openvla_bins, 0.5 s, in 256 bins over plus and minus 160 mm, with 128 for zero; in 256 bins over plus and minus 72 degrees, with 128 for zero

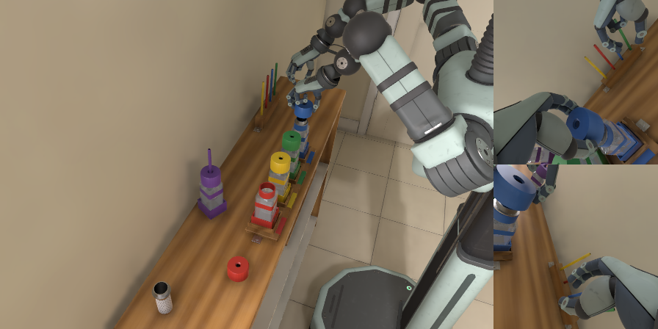R 174 -278 1335, -3 73 69, -99 8 -13, 24, tips 13 21 104, 20 58 105, 5 58 105, -8 34 55. L 168 -170 1190, -3 73 68, 93 28 -25, 47, tips 13 -10 104, 21 -69 105, 5 -69 105, -9 -36 47. Base. Camera 875, 2 -73 -68

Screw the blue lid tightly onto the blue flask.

128 129 127 128 128 128 77 128 128 128 128 128 128 128 128 128 128 128 128 127 130 127 128 128 128 100 128 128 128 128 128 128 128 128 128 128 128 128 128 128 128
